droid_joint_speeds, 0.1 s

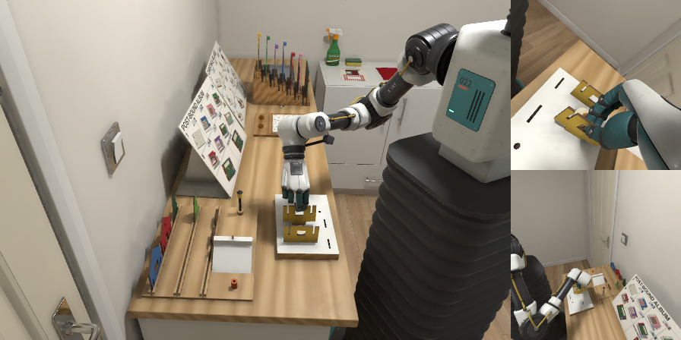R joints -14 38 125 67 -78 -47, 308 -233 97, -1 4 -100, 35 93 3, 0, tips 14 39 125, 23 54 125, 7 53 125, -10 43 56, -22 42 51. Torso joints 457. Base. Camera 748 494 810, -31 -76 -57, -92 38 0

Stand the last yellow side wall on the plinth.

[-0.08, -0.07, 0.06, -0.15, 0.07, -0.06, 0.99, 0.000, 0.000, 0.000, 0.000, 0.000, 0.000, 0.000, 0.000, 0.000, 0.000, 0.000, 0.000, 0.000, 0.000, 0.000, 0.000, 0.000, 0.000, 0.00]
